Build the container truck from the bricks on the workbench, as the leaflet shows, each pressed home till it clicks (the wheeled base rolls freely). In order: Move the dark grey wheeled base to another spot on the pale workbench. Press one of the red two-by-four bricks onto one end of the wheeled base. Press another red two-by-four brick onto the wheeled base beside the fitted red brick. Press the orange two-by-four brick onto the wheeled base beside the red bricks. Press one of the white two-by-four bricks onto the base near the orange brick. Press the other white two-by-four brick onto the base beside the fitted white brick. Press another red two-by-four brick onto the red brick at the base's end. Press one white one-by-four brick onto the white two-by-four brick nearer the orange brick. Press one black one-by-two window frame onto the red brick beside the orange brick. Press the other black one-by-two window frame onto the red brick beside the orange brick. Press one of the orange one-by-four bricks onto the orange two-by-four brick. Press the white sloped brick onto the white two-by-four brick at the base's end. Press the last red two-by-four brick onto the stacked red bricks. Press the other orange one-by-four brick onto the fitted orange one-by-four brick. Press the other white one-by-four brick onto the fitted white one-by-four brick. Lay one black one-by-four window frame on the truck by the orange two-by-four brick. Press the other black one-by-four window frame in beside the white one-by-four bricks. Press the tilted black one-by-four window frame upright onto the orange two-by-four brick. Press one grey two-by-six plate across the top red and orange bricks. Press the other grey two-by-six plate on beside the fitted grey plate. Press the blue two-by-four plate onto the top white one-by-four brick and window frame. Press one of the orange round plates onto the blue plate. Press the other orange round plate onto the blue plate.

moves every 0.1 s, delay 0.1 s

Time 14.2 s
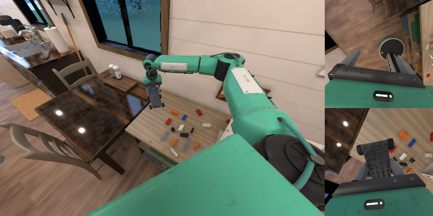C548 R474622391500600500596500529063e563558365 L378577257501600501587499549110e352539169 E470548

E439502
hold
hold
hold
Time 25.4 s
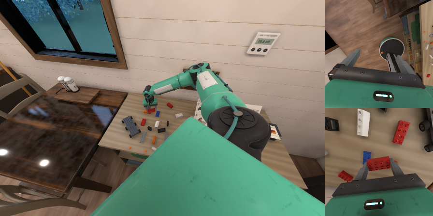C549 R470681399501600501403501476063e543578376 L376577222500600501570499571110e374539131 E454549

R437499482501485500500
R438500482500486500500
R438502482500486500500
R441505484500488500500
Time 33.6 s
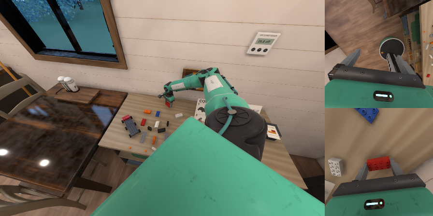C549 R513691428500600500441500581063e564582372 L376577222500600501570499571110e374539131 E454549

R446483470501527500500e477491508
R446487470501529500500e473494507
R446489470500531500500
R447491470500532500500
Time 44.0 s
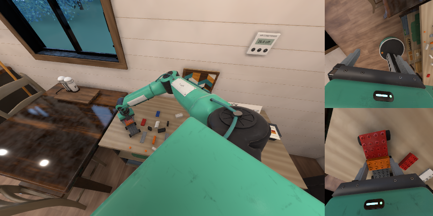C549 R433687374499600500583500556063e515586370 L376577222500600501570499571110e375539131 E454549

R500505500
R501508499
R502511499
R503515498
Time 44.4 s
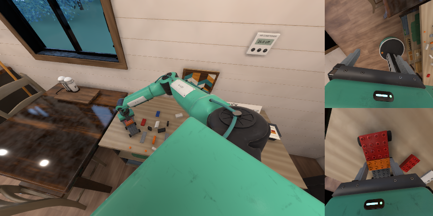C549 R432689375499600501583500556063e513587370 L376577222500600501570499571110e374539131 E454549

R503518498
R503517499
R503517498
hold
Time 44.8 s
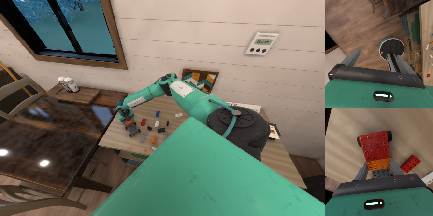C549 R431690376499600501583501556063e512588370 L375577223500600501570499571110e374539132 E454549

hold
R504508497
R503495498499500500510
R502493499499500500509
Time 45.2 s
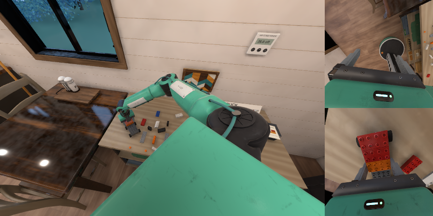C549 R433691374499600500583501555064e513589369 L376577223500600501570499571110e374539131 E454549

hold
hold
R502495499
R501481500
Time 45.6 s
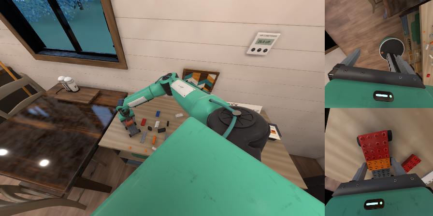C549 R433689374499600500583501555073e514588370 L376577222500600501570499571110e375539131 E454549

R501467500500500500506
R501464500
R501469500501500499500
R501482500
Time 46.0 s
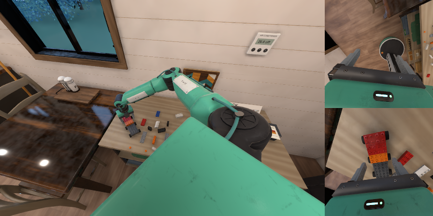C549 R433677374499600500583501556079e517582372 L376577222500600501570499571110e375539131 E454549

hold
R501500500
hold
hold
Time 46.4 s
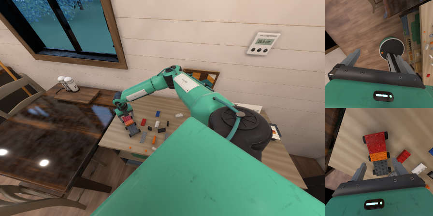C549 R433674374500600501583500556079e517579373 L376577222500600501570499571110e375539131 E454549

hold
B503502500
B512508501
B525515501
R497501500 B536522501
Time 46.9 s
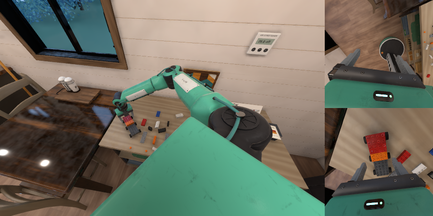C549 R432674374499600501583500556079e515580373 L375576222500600501570500571110e373539131 E454549

B544527501
B547530502
B546529502
B540525502
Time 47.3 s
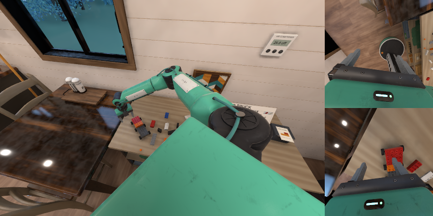C549 R433674374500600500583500556079e517580372 L375577223501600500570499571110e375539131 E454549

B532520501
B520513501
hold
hold
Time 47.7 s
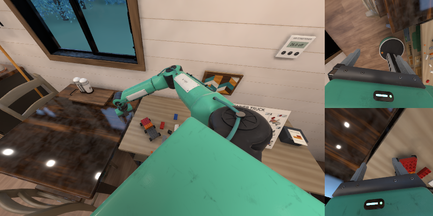C549 R434674374500600501583499555079e519579373 L377577222501600501570499571110e376539130 E454549

hold
hold
hold
hold
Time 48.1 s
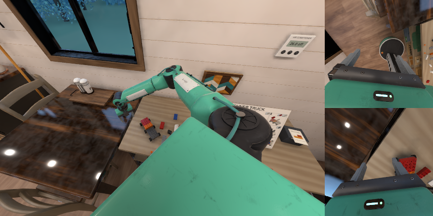C549 R433674374500600501583500556079e516579373 L376576222500600501570499571110e374539131 E454549

hold
hold
hold
hold
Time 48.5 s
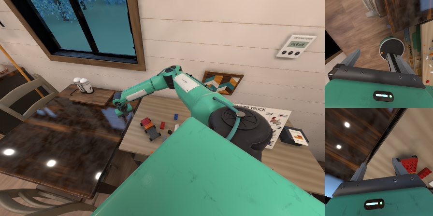C549 R433674374500600501583500556079e518579373 L376577222500600501570499571110e375539131 E454549

R514491501
R529485503500501500500
R546487506500503500500
R559494506500503500500
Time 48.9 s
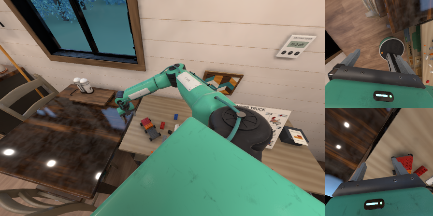C549 R439671375500600501583499555079e524577375 L376577222501600501570499571110e375539131 E454549

R563500506499503500500
R564503506499504500503
R562505507500504500500
R562506507500504500500e550491495
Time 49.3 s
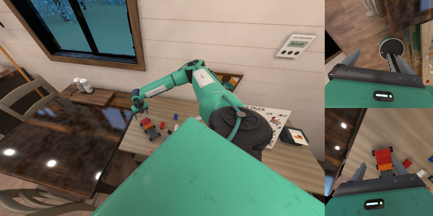C549 R464670377500600501586500551082e548574377 L376577222500600501570499571110e374539131 E454549

R562506506499504499500
R563505506499504499500
R563506506500505500500
R563506506500505500503
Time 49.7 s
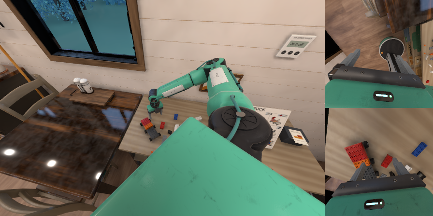C549 R491673380500600500589500545082e570570373 L376577222500600501570499571110e374539131 E454549

R562506506500504500500
R562506506500504500500
R563506506500505499500
R562506506500505499500
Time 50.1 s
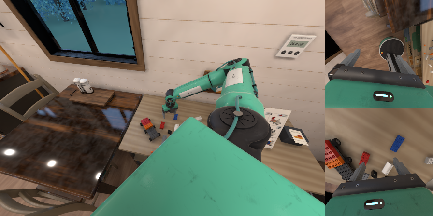C549 R518676383500600500592500539085e591567364 L376577222500600501570499571110e374539131 E454549

R563506506500504500500
R562506505499504500500
R562506506500504500500
R562507506500504500500
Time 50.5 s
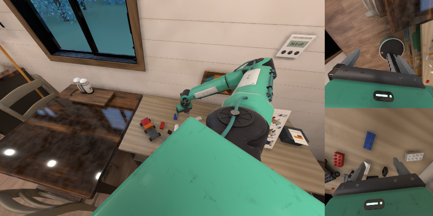C549 R545679386500600500595500533085e606562354 L376577223500600501570499571110e374539131 E454549

R561509505500503500500
R557512505500503500500
R546514504
R532514503500501499500
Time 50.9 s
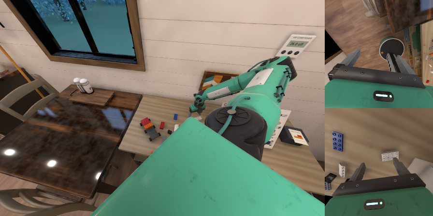C549 R571683389499600500596501527085e613557347 L375577223500600501570499571110e374539131 E454549

R515509501
hold
R500499499
hold
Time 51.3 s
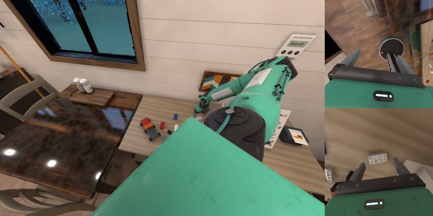C549 R579688390500600500596500526085e613558348 L375577223500600501570499571110e374539131 E454549

R500500499
R499510499500501500500
R498520500
R498522500
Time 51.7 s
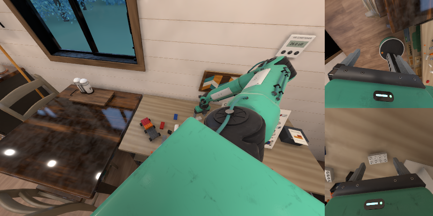C549 R579689390500600500597500526085e612559349 L375577223500600501570499571110e374539131 E454549

R499517499
R500509499
hold
hold
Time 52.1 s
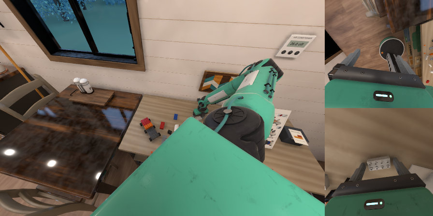C549 R578697390500600500597500526085e607563353 L375577223500600501570499571110e374539131 E454549

R501498499501500500465
hold
hold
hold
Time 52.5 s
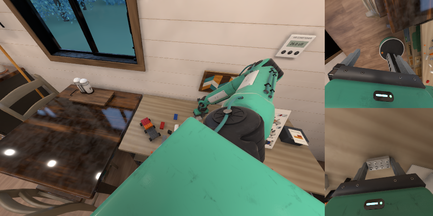C549 R579697391500600500597500525063e607563353 L375577223500600501570499571110e374539131 E454549

hold
hold
hold
R500499499
R499499498
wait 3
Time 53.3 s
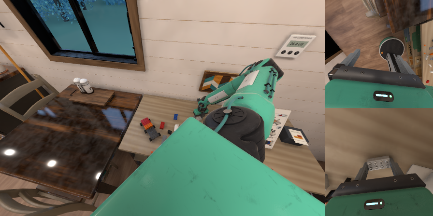C549 R578697390500600500597500526063e607563353 L375577223500600501570499571110e374539131 E454549

R492486495
R481474490500498500500
R466472484500495500500
R452475478500493501500
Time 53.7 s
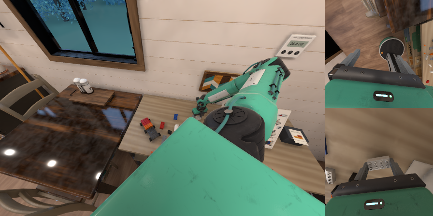C549 R573690388500600501596499528063e610560350 L375577223500600501570499571110e374539131 E454549

R445479475500492500500
R444482475499491500500
R443484474499490501500
R444486474500490501500
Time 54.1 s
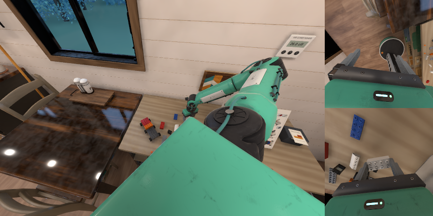C549 R549681377500600500592500540063e609560351 L375577223500600501570499571110e374539131 E454549

R444486473500490500500e477510520
R444486474500490500500e470509523
R443487474500490501500
R443489473500490501500
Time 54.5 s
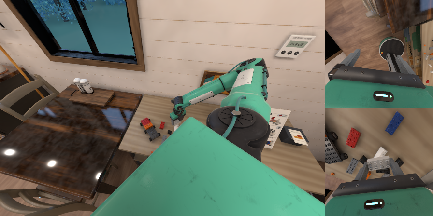C549 R525676366500600500584500554063e600564359 L375577223500600501570499571110e374539131 E454549

R443490473500491500500
R445493474500492500500e451512524
R456499479500494501500
R468504485500496501500
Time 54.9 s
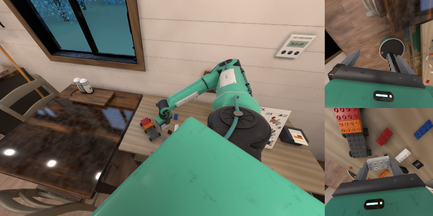C549 R499672354500600501576500565063e578570371 L376577223500600501570499571110e374539131 E454549

R485505491
hold
hold
R501499500
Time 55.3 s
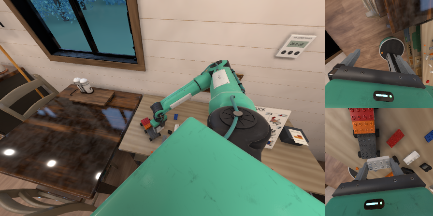C549 R495674352499600500575500566063e573572372 L376577222500600501570499571110e374539131 E454549

hold
hold
hold
R501499500
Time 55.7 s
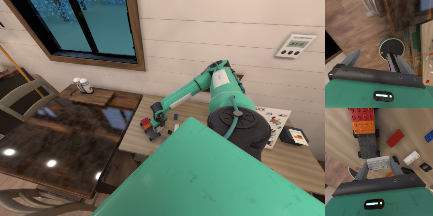C549 R495674352499600500575500566063e573572372 L376577222500600501570499571110e374539131 E454549

hold
hold
hold
B500500497
B500500488
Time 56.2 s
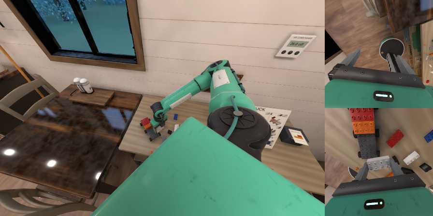C549 R495674352499600500575500566063e573572372 L376577222500600501570499571110e374539131 E454549

B500500475
B500500461
R501500501 B500500450
B500499440
